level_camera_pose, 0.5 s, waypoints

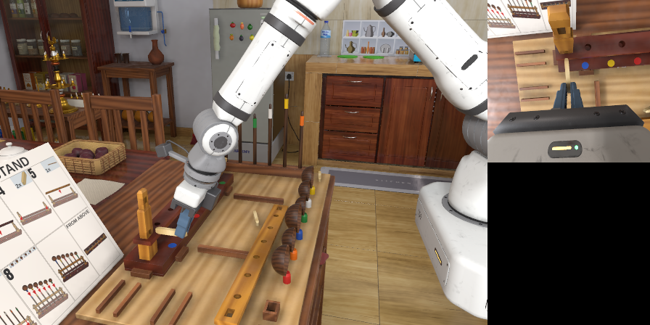R -128 426 727, -34 94 9, 27 0 96, 7. Base. Camera 542, 0 36 93, 100 1 0
R468607432466594509527500596007 B500500500

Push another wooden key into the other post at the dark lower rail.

R465609433466593510526500597008
